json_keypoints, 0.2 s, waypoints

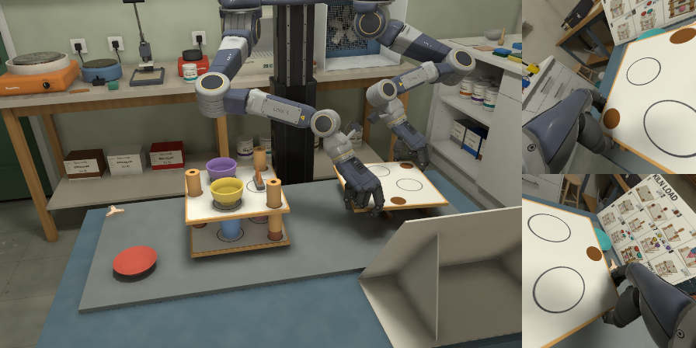R 562 16 68, 1 -1 -100, 79 61 0, 45, tips 4 17 123, 21 83 125, 6 70 124, -10 40 60, -21 40 54. L 389 231 67, -1 1 -100, -76 -65 0, 44, tips 4 -17 123, 21 -83 125, 6 -69 123, -10 -40 60, -21 -40 54. Base. Camera 1369 -364 649, -87 13 -48, 17 98 -3
{"right": {"points": [561.2, 17.9, 188.0, 536.3, -3.7, 68.1, 587.7, 35.9, 67.9], "thumb": [3.9, 16.5, 123.3], "index": [20.7, 83.4, 125.3], "middle": [6.2, 69.5, 123.8], "ring": [-9.8, 40.4, 60.0], "little": [-21.0, 40.1, 54.4]}, "left": {"points": [390.2, 229.5, 186.7, 364.4, 209.8, 66.8, 413.1, 251.4, 66.6], "thumb": [4.0, -17.3, 123.1], "index": [20.5, -83.2, 125.1], "middle": [5.9, -69.4, 123.5], "ring": [-9.7, -40.1, 60.2], "little": [-21.1, -39.7, 54.3]}, "base": [0.0, 0.0, 0.000]}

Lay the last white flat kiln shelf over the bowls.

{"right": {"points": [544.5, -16.8, 214.4, 522.8, -30.7, 94.5, 565.4, -2.7, 94.3], "thumb": [14.9, 29.1, 122.3], "index": [22.7, 71.2, 124.3], "middle": [6.2, 69.9, 123.5], "ring": [-9.8, 40.8, 57.1], "little": [-20.7, 40.2, 53.1]}, "left": {"points": [406.0, 193.1, 214.7, 384.8, 178.6, 94.7, 427.2, 206.7, 94.7], "thumb": [14.9, -26.7, 123.1], "index": [23.5, -73.5, 125.1], "middle": [6.1, -71.2, 124.4], "ring": [-9.7, -40.6, 57.5], "little": [-20.9, -39.9, 52.8]}, "base": [-0.1, 0.0, 0.000]}
